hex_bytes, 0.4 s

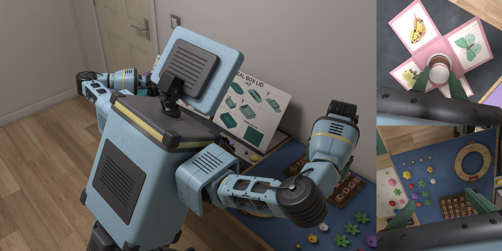R 415 790 778, 0 100 0, -66 0 75, 110. L -198 1062 1433, 0 100 -1, -79 0 61, 40. Base. Camera 1917, -2 62 79, 100 3 0

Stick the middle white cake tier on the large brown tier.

8008008008008008000008007F98D1800800800A88800800800
